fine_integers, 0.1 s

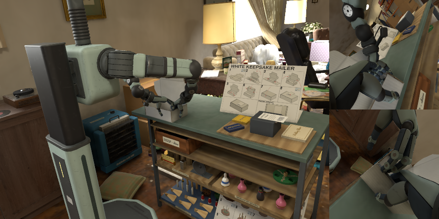R 514 -85 744, 1 0 -100, 2 100 0, 15, tips 12 26 104, 18 53 105, 3 53 105, -11 54 102. L 441 -66 791, 26 -16 -95, -81 49 -30, 59, tips 13 -4 105, 18 -75 105, 4 -77 105, -10 -75 102. Base. Camera -503 -949 1283, 68 65 -35, 66 -74 -9
51399,-8450,74419,292,31353,-38,1501,1217,2568,10407,1806,5337,10485,338,5320,10484,-1067,5416,10238,44082,-6596,79089,-14548,25809,-4014,5894,1297,-450,10475,1763,-7464,10535,358,-7743,10475,-1023,-7518,10238,0,0,0

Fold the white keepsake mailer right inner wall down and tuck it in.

51614,-8518,74288,283,31386,-23,1540,1230,2552,10411,1803,5258,10486,290,5365,10480,-1063,5409,10241,44160,-5987,76871,-14691,26172,-3109,4415,1307,-441,10473,1718,-7399,10555,155,-6536,10784,-1021,-7536,10237,5,5,2
